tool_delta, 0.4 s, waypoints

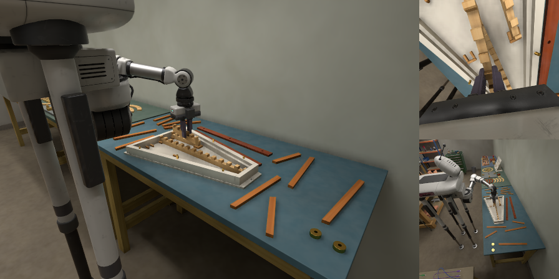R -95 357 909, 0 100 0, 82 0 58, 15. Base. Camera 468, 0 39 92, 100 1 0

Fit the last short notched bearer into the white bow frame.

R571434512501500475485 B500500500
